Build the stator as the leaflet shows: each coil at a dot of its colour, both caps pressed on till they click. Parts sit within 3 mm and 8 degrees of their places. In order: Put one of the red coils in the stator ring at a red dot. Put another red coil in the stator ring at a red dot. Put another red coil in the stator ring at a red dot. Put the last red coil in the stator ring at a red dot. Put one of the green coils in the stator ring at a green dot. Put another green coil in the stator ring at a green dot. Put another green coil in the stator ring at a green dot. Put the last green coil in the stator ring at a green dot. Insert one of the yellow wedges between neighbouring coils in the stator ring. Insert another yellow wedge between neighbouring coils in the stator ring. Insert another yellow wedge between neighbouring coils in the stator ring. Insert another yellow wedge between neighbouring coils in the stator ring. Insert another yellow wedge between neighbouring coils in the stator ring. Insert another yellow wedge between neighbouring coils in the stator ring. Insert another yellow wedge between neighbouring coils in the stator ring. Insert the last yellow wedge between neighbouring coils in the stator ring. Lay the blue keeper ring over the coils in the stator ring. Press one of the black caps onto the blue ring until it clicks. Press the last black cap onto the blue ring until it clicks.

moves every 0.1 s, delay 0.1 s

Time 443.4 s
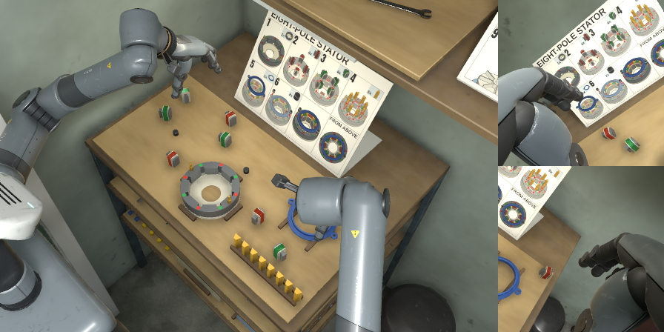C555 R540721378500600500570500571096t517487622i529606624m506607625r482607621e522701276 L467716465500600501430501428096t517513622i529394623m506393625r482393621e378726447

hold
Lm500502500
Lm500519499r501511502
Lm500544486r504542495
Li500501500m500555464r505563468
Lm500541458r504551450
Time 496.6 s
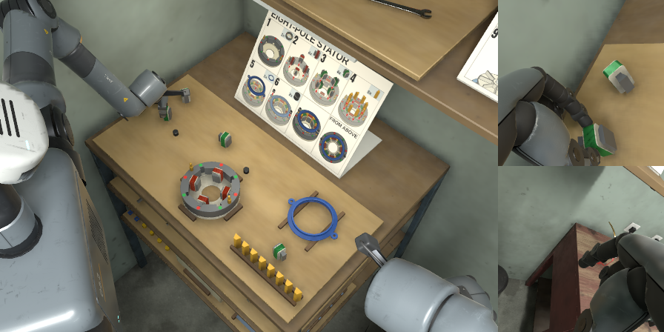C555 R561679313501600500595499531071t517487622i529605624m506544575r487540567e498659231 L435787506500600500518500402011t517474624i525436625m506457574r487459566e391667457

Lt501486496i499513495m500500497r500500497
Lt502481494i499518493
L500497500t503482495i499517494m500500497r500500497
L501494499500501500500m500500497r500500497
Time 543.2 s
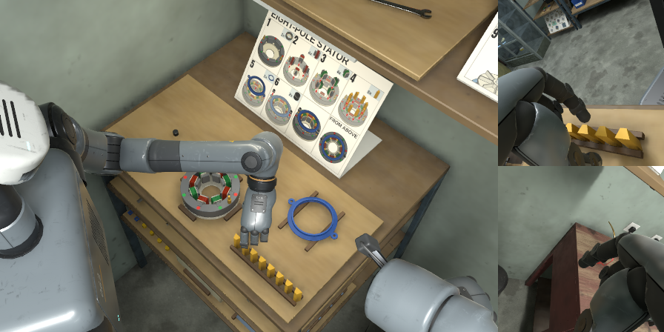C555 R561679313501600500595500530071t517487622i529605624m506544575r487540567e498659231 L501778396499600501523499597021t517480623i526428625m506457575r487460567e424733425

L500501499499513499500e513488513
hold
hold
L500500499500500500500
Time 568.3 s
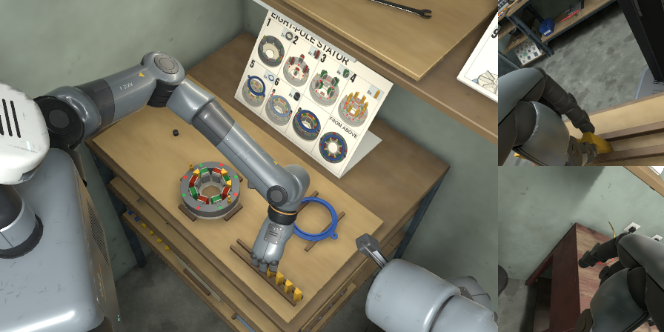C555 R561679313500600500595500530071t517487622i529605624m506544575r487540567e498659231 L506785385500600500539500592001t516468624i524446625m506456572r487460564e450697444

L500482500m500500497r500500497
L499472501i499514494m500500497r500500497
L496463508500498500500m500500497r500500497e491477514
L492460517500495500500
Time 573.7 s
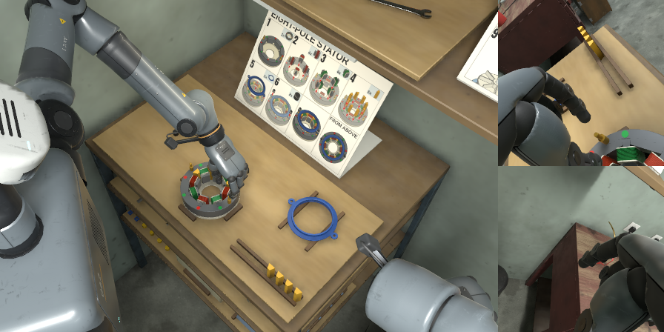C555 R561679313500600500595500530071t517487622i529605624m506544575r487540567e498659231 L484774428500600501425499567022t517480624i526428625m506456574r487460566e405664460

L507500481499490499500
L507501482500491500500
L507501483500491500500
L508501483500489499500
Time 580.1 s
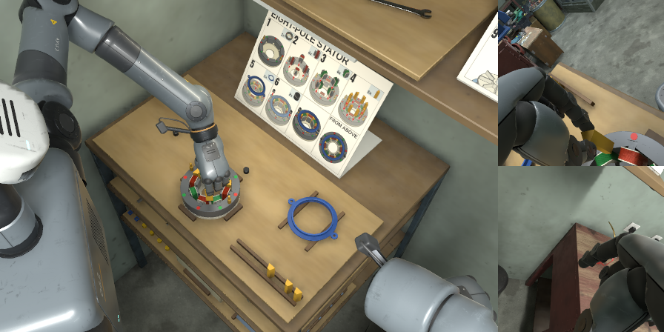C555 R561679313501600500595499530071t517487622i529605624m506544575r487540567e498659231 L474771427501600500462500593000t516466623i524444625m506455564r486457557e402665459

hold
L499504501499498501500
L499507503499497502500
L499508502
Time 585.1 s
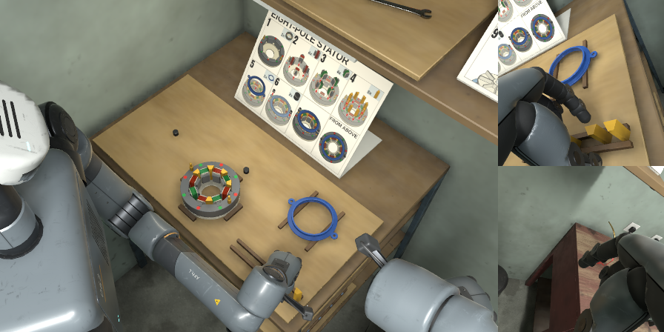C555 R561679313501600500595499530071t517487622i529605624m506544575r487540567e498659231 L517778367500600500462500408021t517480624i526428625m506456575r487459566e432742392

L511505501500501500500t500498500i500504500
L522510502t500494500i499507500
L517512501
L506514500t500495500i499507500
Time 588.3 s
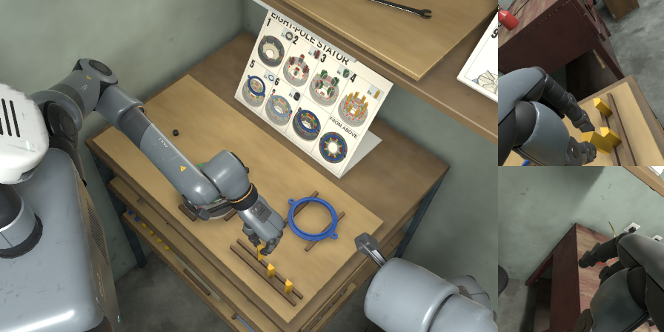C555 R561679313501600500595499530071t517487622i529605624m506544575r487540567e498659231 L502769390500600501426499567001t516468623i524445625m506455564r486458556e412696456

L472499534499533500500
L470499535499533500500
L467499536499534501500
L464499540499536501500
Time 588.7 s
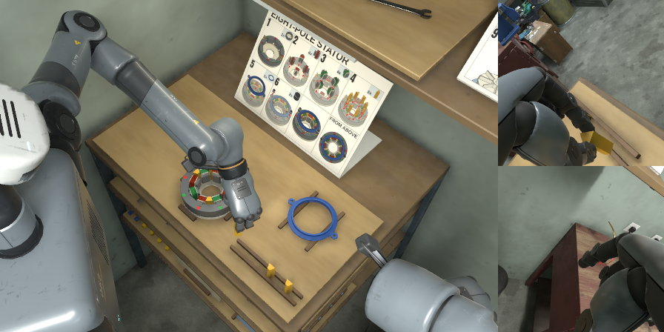C555 R561679313501600500595499530071t517487622i529605624m506544575r487540567e498659231 L488769404501600501467500594001t516468623i524445625m506455564r486458556e410680460

L460500543499537501500
L462500541499534501500
L465502538500530501500
L472505531500523502500
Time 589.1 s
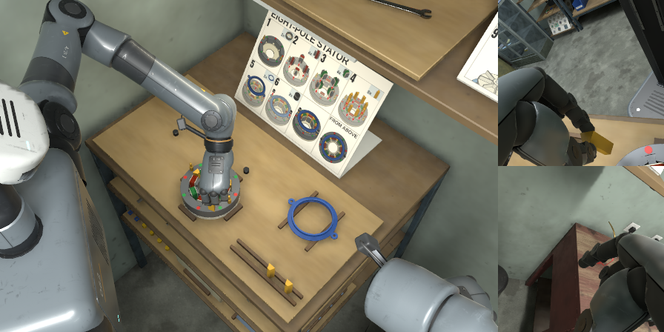C555 R561679313501600500595499530071t517487622i529605624m506544575r487540567e498659231 L472769422501600499519500598001t516468623i524445625m506455564r486458556e406674460

L480508522500516502500
L489506512501508501500
hold
L499500501
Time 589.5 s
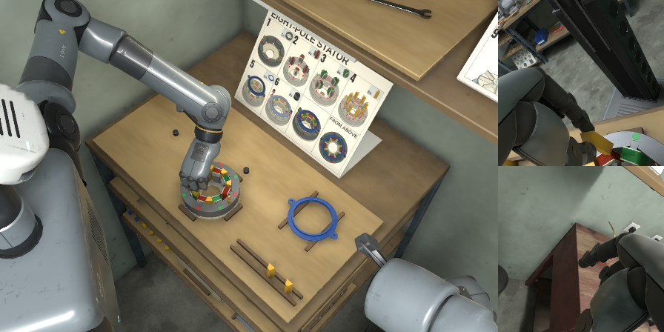C555 R561679313501600500595499530071t517487622i529605624m506544575r487540567e498659231 L465771429501600499538500592001t516468623i524445625m506455564r486458556e405674460

L500500500500500501500
Lt505488497
hold
L500500501
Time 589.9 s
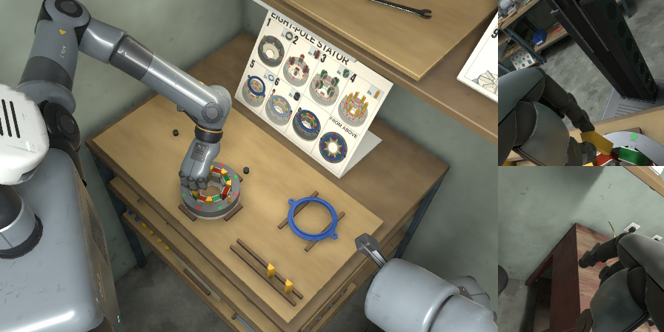C555 R561679313501600500595499530071t517487622i529605624m506544575r487540567e498659231 L465771430500600500538500592001t516468623i524445625m506455564r486458556e405674460

hold
L500500501
hold
hold
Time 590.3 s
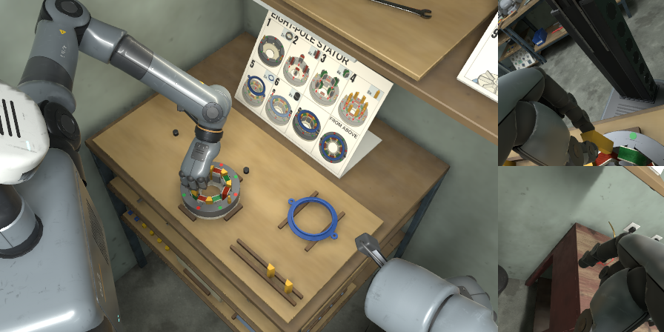C555 R561679313501600500595499530071t517487622i529605624m506544575r487540567e498659231 L465771430500600500538500592001t518468623i524445625m506455564r486458556e405675460

hold
L500504501501504499500
L500508501502507498500
L500508500502505498500t502487496
L500506499
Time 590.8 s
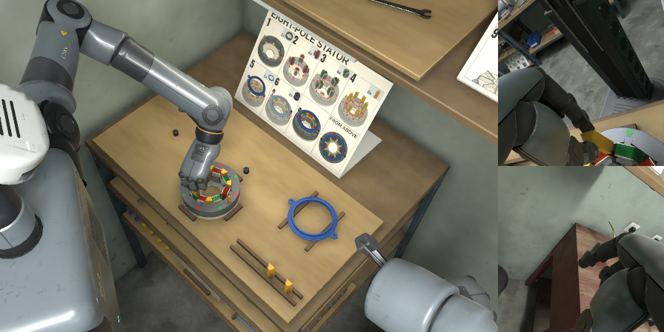C555 R561679313501600500595499530071t517487622i529605624m506544575r487540567e498659231 L465773430501600501544498590001t518468623i524445625m506455564r486458556e406676460

L499506499
L499507500
L499508500
L499510499
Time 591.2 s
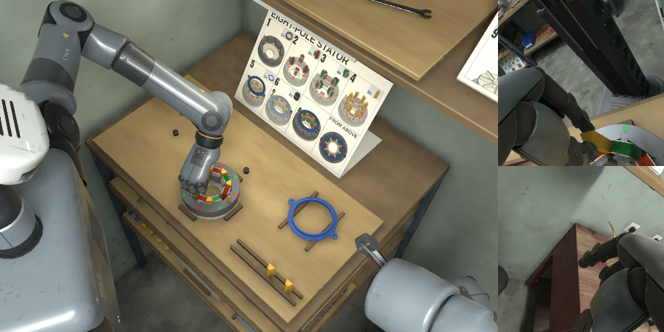C555 R561679313501600500595499530071t517487622i529605624m506544575r487540567e498659231 L464776430502600502544497590001t517468623i524445625m506455564r486458556e407678460

L499511499
L499511499
L500510499
L500508500
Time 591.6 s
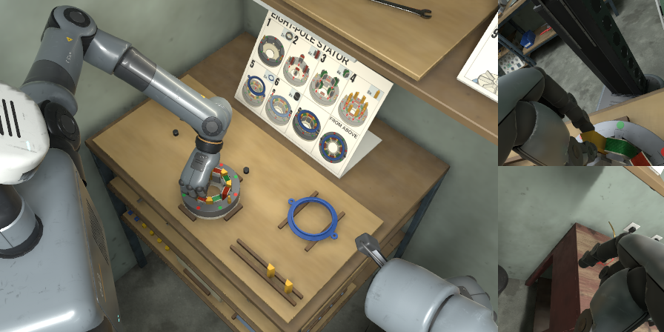C555 R561679313501600500595500530071t517487622i529605624m506544575r487540567e498659231 L464780430502600502544497590001t517468623i524445625m506455564r486458556e407681460

L500505501
L500503500
hold
hold
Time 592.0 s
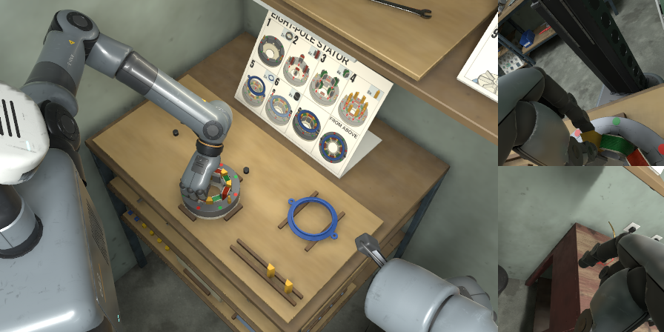C555 R561679313501600500595499530071t517487622i529605624m506544575r487540567e498659231 L464783430502600502544497590001t517468623i524445625m506455564r486458556e408683459

hold
hold
hold
L500500499
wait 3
Lt501494498i499507497
L499501500t500499500i500501500
Lt500501500i500499500
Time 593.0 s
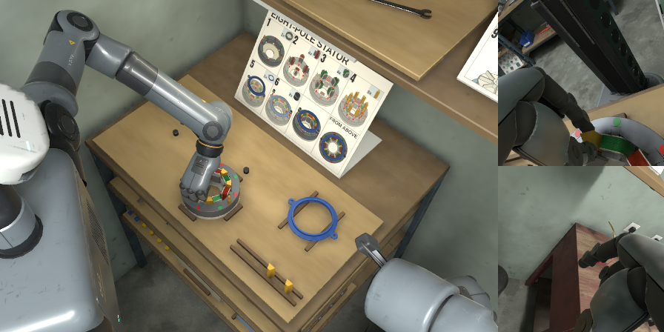C555 R561679313501600500595499530071t517487622i529605624m506544575r487540567e498659231 L464783430502600502544497590002t517468623i524445625m506455564r486458556e408683459

L500499499t500501500i500498500
L502487498500499500500t500502500i500498500
L506476494500495500500t500503500i500498500
L517479480499483500500t501508500i501489500m500501504r500501504
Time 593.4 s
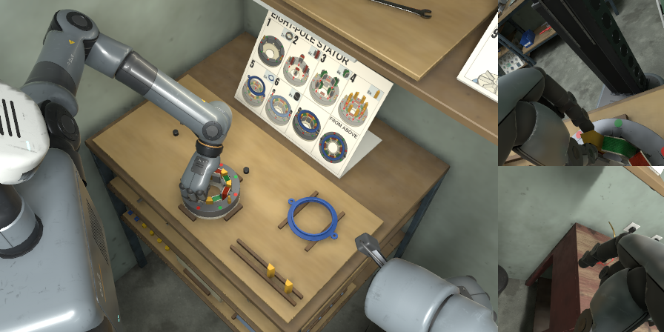C555 R561679313501600500595500530071t517487622i529605624m506544575r487540567e498659231 L465780429502600502543497590005t516471623i524443625m506455564r486458556e407680460

L529488465499470500500t500511500i501485500m500501507r500502506e504499500
L535495458499463500500t500508500i501488500m500501507r500502507e506503500
L537499457499460500500t500503500m500500506r500501506e506509499
L533502461499462500500m500500504r500500504
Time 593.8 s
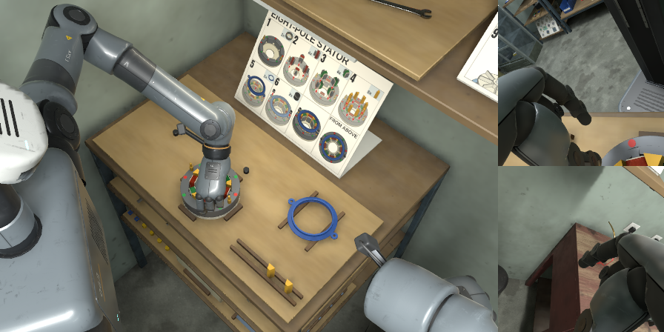C555 R561679313501600500595499530071t517487622i529605624m506544575r487540567e498659231 L475775416501600502507498600020t517480623i526429625m506457570r487460562e408680460

L530502464499463499500r500500503
L526501465499464499500m500500502e495525495
L524500467499465499500e488541489
L524501468499463498500e483556480
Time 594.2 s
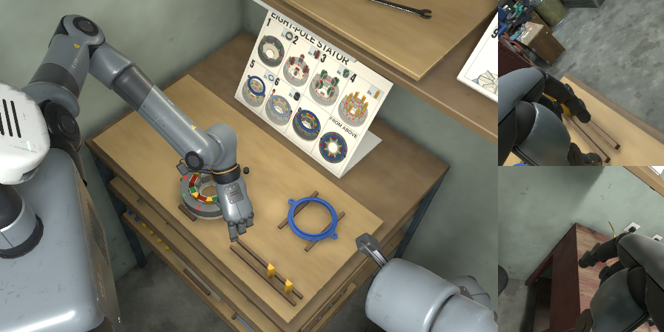C555 R561679313500600500595500530071t517487622i529605624m506544575r487540567e498659231 L490776399499600502447498585021t517480623i526428625m506457575r487460567e408693457

L525502469500461498500e482568468
L524501471500459499500
L523501474500458499500
L521502477501458499500
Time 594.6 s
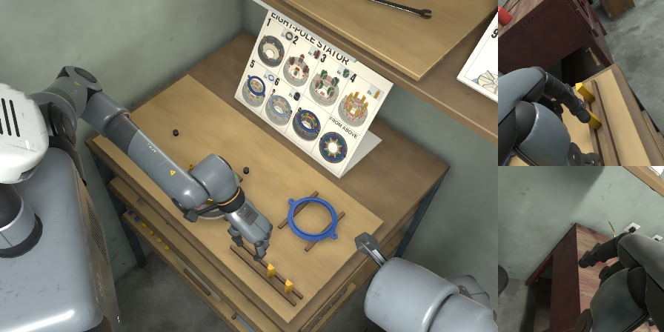C555 R561679313500600500595500530071t517487622i529605624m506544575r487540567e498659231 L500776386499600500409500541021t517480623i526428625m506457575r487460567e402721440

L518502479501458499500
L515502481501458500500e510540440
L513502484501459500500e517531443
L512502486501459500500e520524444
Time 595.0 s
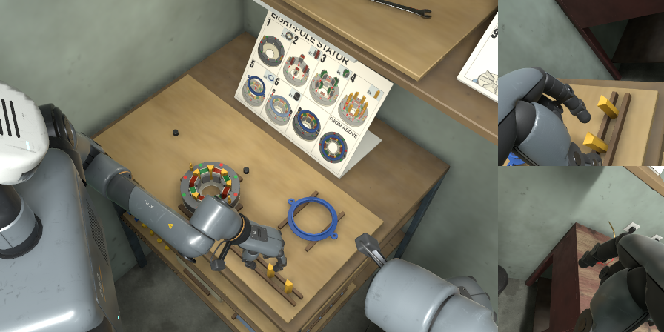C555 R561679313501600500595500530071t517487622i529605624m506544575r487540567e498659231 L507777378500600499401500487021t517480623i526428625m506457575r487460567e404736421

L510502488501459500500e522517445
L507502490501460501500e526509455
L505502492501462501500e529504467
L504501495501466500500e525501470
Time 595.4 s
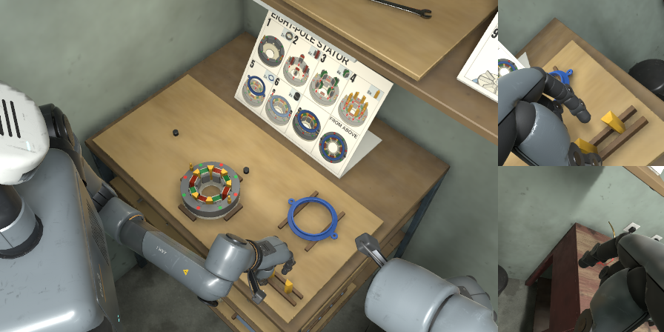C555 R561679313501600500595499530071t517487622i529605624m506544575r487540567e498659231 L512778373500600499431499428021t517480623i526428625m506457575r487460567e417744396

L502501498501473501500e518500472
L500501499501481501500
L499500499501491500500
hold
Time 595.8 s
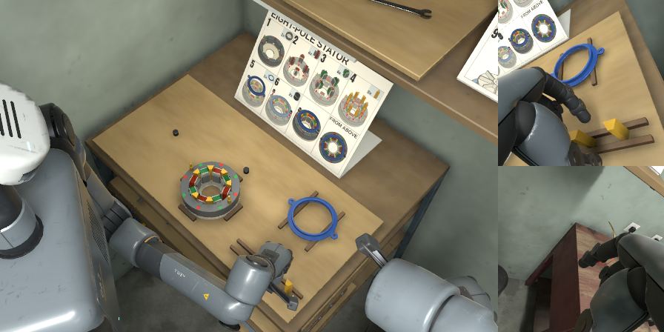C555 R561679313500600500595500530071t517487622i529605624m506544575r487540567e498659231 L512778372500600500461500408021t517480623i526428625m506457575r487460567e422744387

hold
hold
L512505501t500495500i499506500
L522510502
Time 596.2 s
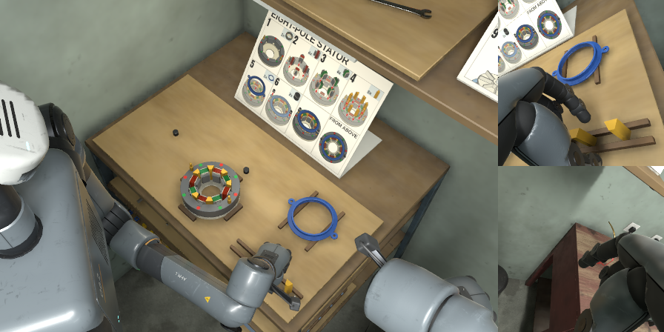C555 R561679313501600500595499530071t517487622i529605624m506544575r487540567e498659231 L513778372500600500461500408021t517480623i526428625m506457575r487460567e423744387

L517513501t500495500i499506500
L506514500499501500500t500496500i499506500
L500511500t500496500i499506500
L498507501t500496500i499507499
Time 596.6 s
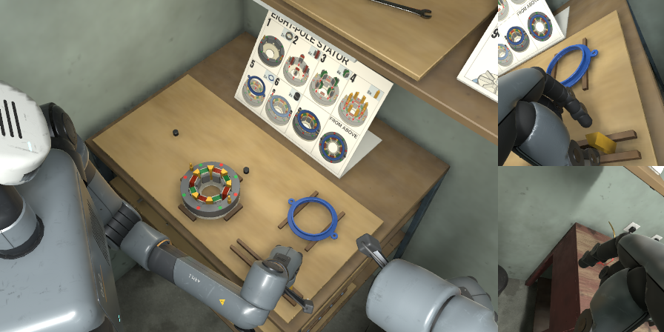C555 R561679313500600500595500530071t517487622i529605624m506544575r487540567e498659231 L519783372500600500461500408012t517474623i525435625m506457575r487460567e426743386

Lt500496500i499507499
Lt500496500i500506500
Lt500496500
Lt500499500i500501500
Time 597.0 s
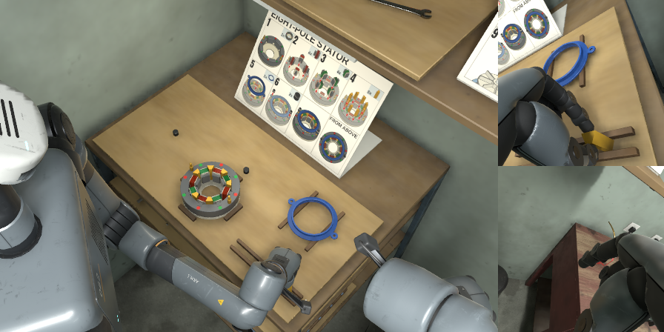C555 R561679313501600500595499530071t517487622i529605624m506544575r487540567e498659231 L518785372500600500460500408003t517470624i524444625m506457575r487460567e426743386

Lt501496499i500505498m500500499r500500499
Lt501491497i499510495m500500497r500500497
Lt501487496i499513494
Li499511495m500500497r500500497
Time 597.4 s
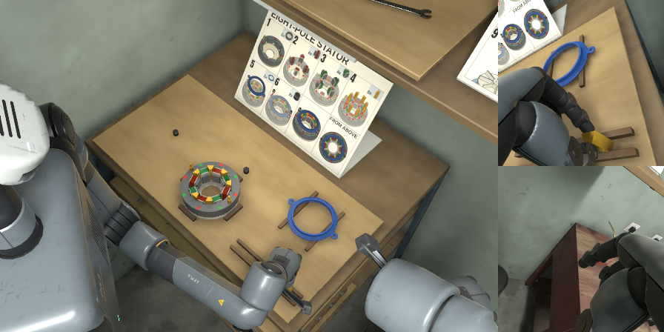C555 R561679313501600500595499530071t517487622i529605624m506544575r487540567e498659231 L518785372500600500460500408001t517469623i524445625m506457574r487460565e426743386

L500498500i499512496m500500497r500500497
L500494500t503488497m500500497r500500497
L500484500500504500500i499512495m500500497r500500497
L500476500500510500500
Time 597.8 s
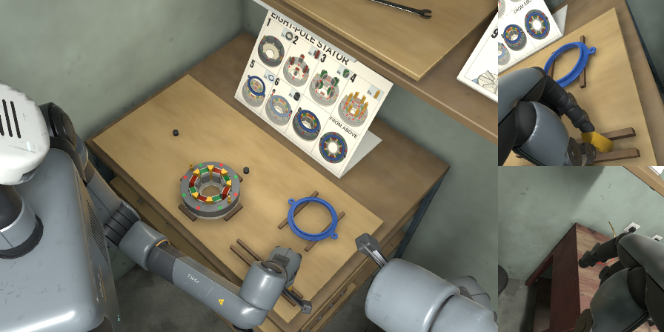C555 R561679313500600500595500530071t517487622i529605624m506544575r487540567e498659231 L518784372500600500461500408000t515468623i524446625m506456570r487460562e426743386

L499478501500521500500m500500497r500499497e493500524
L498483503500532500500e489498542
L496486505500539500500m500500497r500499498e485495550
L494488507500542500500e481492550
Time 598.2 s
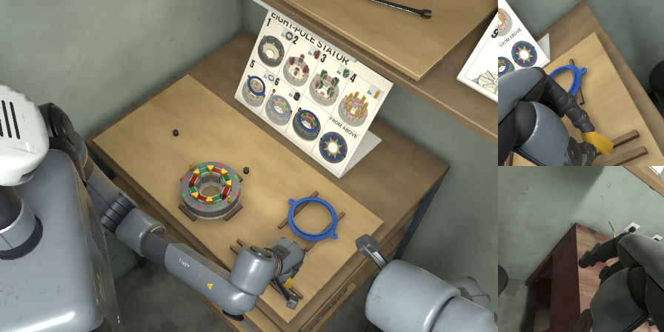C555 R561679313500600500595499530071t517487622i529605624m506544575r487540567e498659231 L518774373500600500429500429000t515468623i524446624m506456566r487459558e422742402

L492490509499542499500e480488550
L491490510499542499500t504488496m500499498r500499499e480482551
L489492512499542500500e482475551
L487495514499542500500e485469551
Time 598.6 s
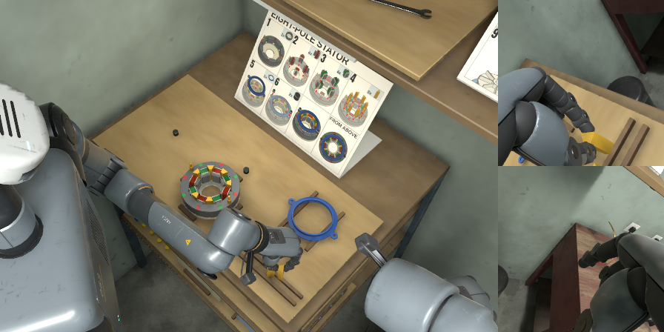C555 R561679313501600500595499530071t517487622i529605624m506544575r487540567e498659231 L515770376500600501403500478000t515468623i524446624m506456564r487458557e415738418

L486497517499542500500e488462552
L484499519498541500500e493455551
L483499521498541500500e498448547
L481499523499542500500
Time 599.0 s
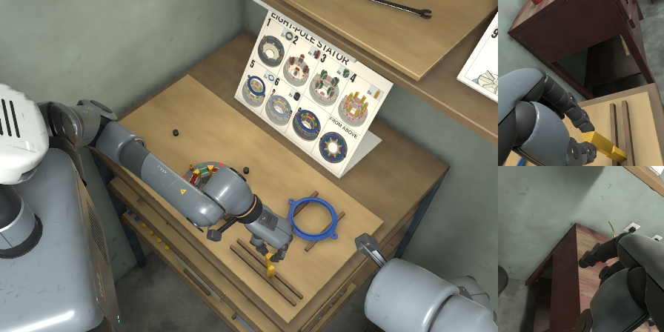C555 R561679313501600500595499530071t517487622i529605624m506544575r487540567e498659231 L508769384500600501412499547001t516468623i524445624m506455563r486458557e410716445

L479499525499542500500
L478499527499541500500e508454523
L477499529499541500500e507467514
L474498531499542501500e505479508
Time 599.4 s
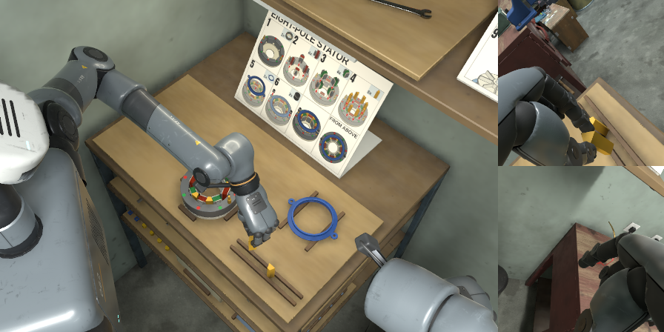C555 R561679313501600500595499530071t517487622i529605624m506544575r487540567e498659231 L499769393500600501449499586001t516468623i524445624m506455563r486458557e412699455

L472498532499542501500
L471499534499542501500
L469499536499542501500
L467499538500542501500
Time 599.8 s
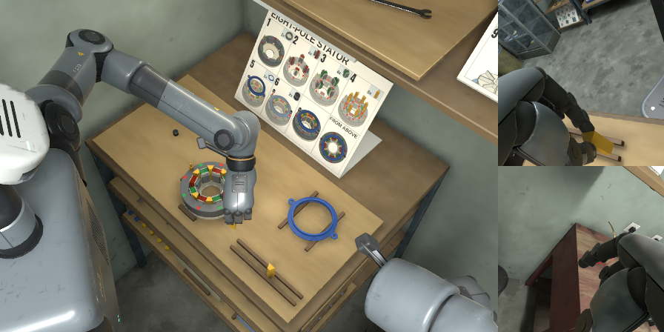C555 R561679313501600500595499530071t517487622i529605624m506544575r487540567e498659231 L485769409501600500518500598001t516468623i524445624m506455563r486458557e414691458

L465499540500542501500
L463500542500542501500
L465501540500538501500e495482504
L468502537501534501500e494480504
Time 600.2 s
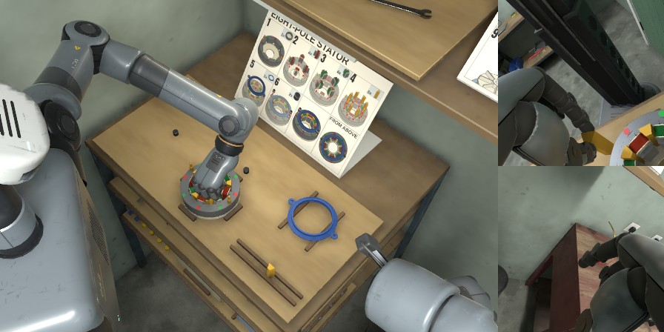C555 R561679313501600500595500530071t517487622i529605624m506544575r487540567e498659231 L470768426501600499572500569001t516468623i524445624m506455563r486458557e412685459

L474505531501527501500
L481507522501519501500
L490505512501510500500
L497502504500504500500
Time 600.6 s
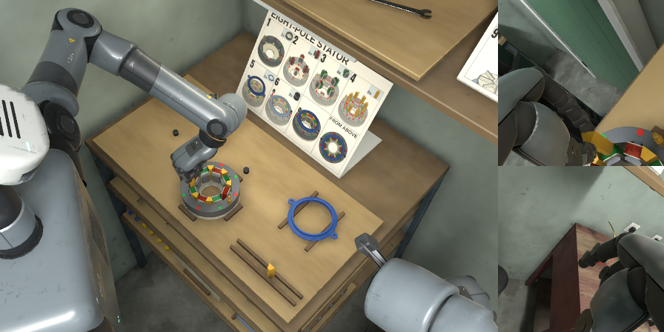C555 R561679313501600500595499530071t517487622i529605624m506544575r487540567e498659231 L460771438500600500592500539001t516468623i524445624m506455563r486458557e409681460

hold
hold
L501504499503497501500t504488497r500499500
L502507499505495501500
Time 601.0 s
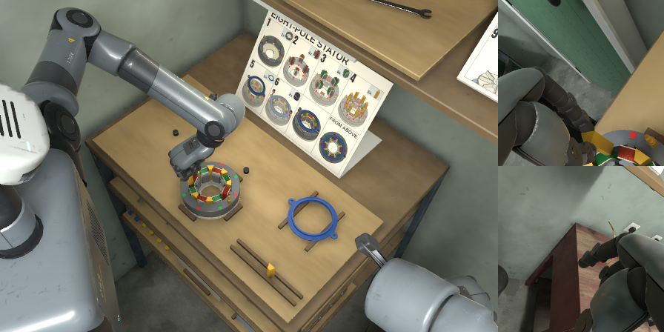C555 R561679313501600500595499530071t517487622i529605624m506544575r487540567e498659231 L460771438500600499593500538001t516468623i524445624m506455563r486458557e409681460

L501507500
L500506500
L500507500
L499507500
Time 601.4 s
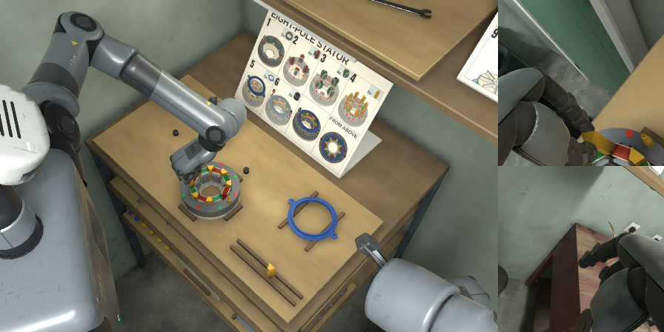C555 R561679313501600500595500530071t517487622i529605624m506544575r487540567e498659231 L460774438499600504591499542001t517468623i524445624m506455563r486457556e410684459

L499508500
L499510500
L498511500
L499511500
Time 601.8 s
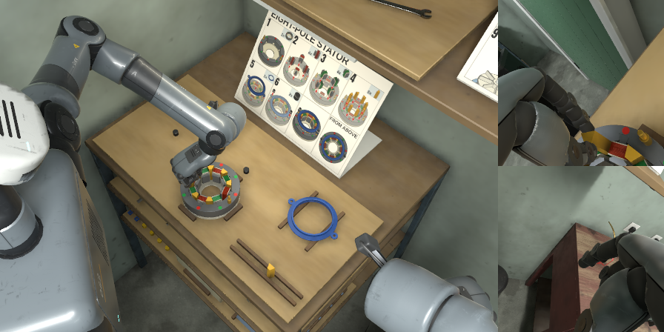C555 R561679313501600500595499530071t517487622i529605624m506544575r487540567e498659231 L460778438499600504591499542001t517468623i524445624m506455563r486457556e411687459

L500509500
L500507500
L500505500
L499504500
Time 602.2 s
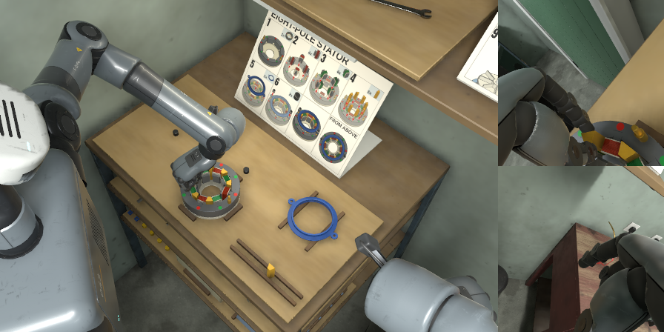C555 R561679313501600500595499530071t517487622i529605624m506544575r487540567e498659231 L460782438499600504591499542001t517468623i524445624m506455563r486457556e411689458

hold
hold
hold
L500501500t502494499i499506498
Lt500501500i500501500
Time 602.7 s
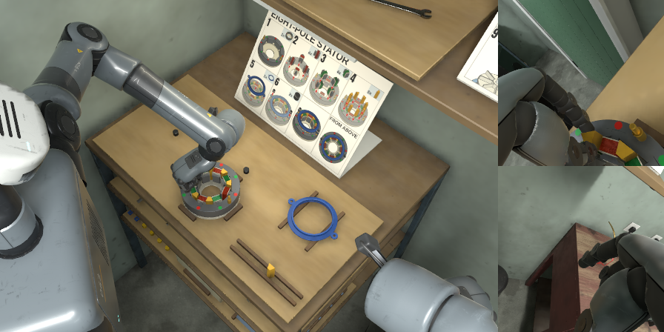C555 R561679313501600500595499530071t517487622i529605624m506544575r487540567e498659231 L460783438499600504591499542001t517468623i524445625m506455563r486457556e411690458

Li500499500
L500498500t500501500i500499500
L501487499500498500500t500501500i500498500
L504475496500495500500t500503500i500497500
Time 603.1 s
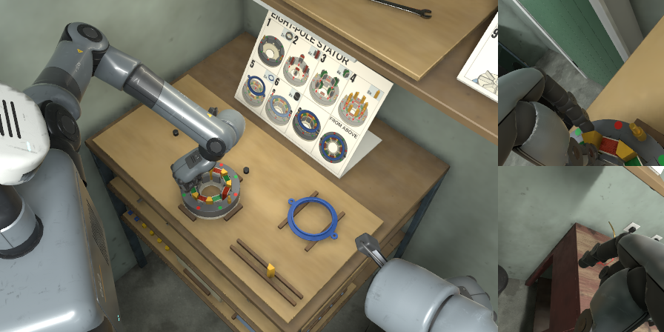C555 R561679313501600500595500530071t517487622i529605624m506544575r487540567e498659231 L460782438499600504591499542004t516470623i524443625m506455563r486457556e411689458

L515477486500482499500t500508500i501489500m500501504r500502504
L525486476500469499500t500513500i501484500m500500506r500503506
L530494472500462499500t500510500i501486500m500499507r500502507
L532498470499459499500t501505500m500500506r500501506
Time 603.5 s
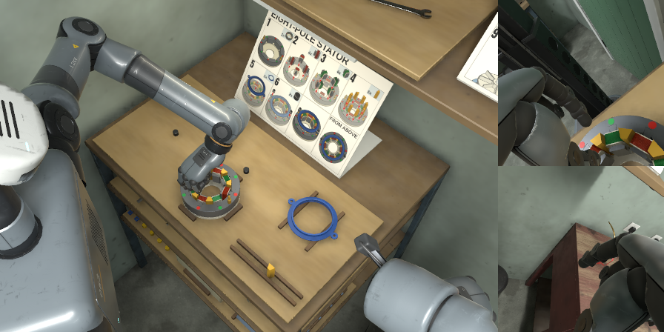C555 R561679313501600500595499530071t517487622i529605624m506544575r487540567e498659231 L469774429499600504567497574023t516481623i526428625m506456569r487460562e411687459

L532499470499459499500m500500505
L532499470499459499500m500501504
L531501469499459498500r500500501e497503499
L531504469499459498500
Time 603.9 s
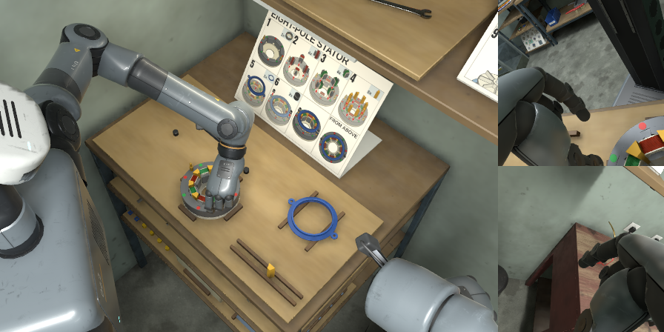C555 R561679313501600500595500530071t517487622i529605624m506544575r487540567e498659231 L483774416499600503511497599025t517482623i526426625m506456574r487460566e411690458

L532505470499459499500
L532506470499459499500
L532506469500459499500
L531505469500460498500
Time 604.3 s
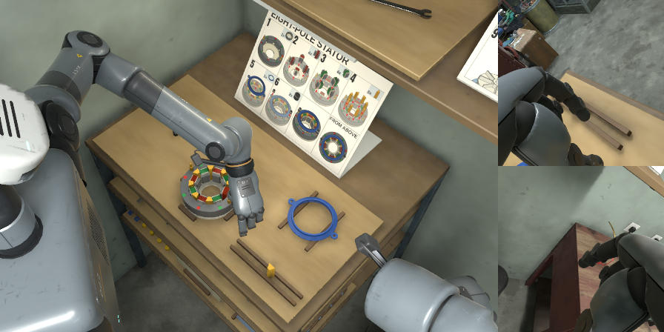C555 R561679313501600500595500530071t517487622i529605624m506544575r487540567e498659231 L495776405498600502458497591025t517482623i526426625m506456575r487460566e411694457

L529504469499462498500e495542481
L527504470499464498500
L523503477500470498500
L518502482500477498500
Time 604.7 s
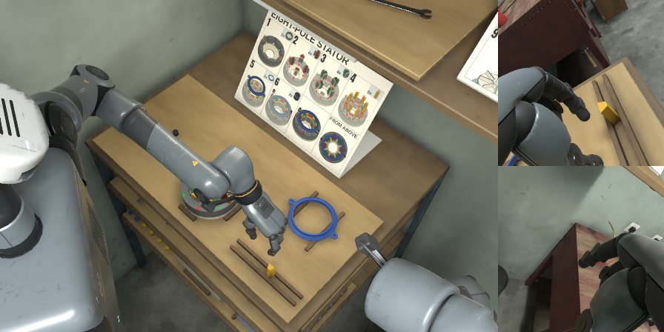C555 R561679313501600500595500530071t517487622i529605624m506544575r487540567e498659231 L507778392499600500417499556025t517482623i526426625m506456575r487460566e411710449

L510502490500486499500
hold
hold
hold
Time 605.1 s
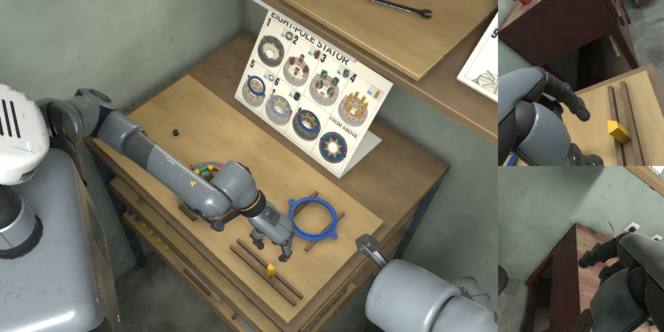C555 R561679313500600500595500530071t517487622i529605624m506544575r487540567e498659231 L511778389499600499409500541025t517482623i526426625m506456575r487460566e411720442

hold
hold
L501505487t500495500i500505500
L501509477500501500500
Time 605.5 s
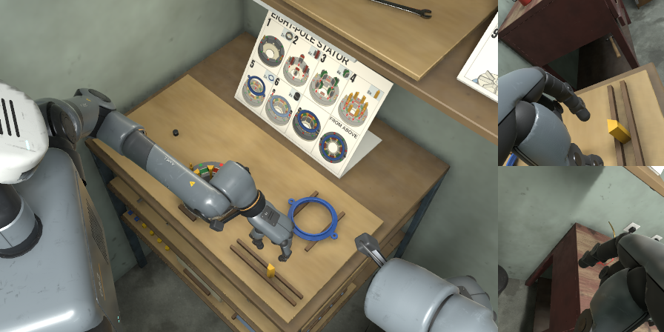C555 R561679313501600500595499530071t517487622i529605624m506544575r487540567e498659231 L511779387500600499409500541023t517481624i526427625m506456575r487460566e411721441

L501513483i500505500
L500514494t499496500i499505500
L499511500t499496500i499505500
L499507501t500496500i500505500
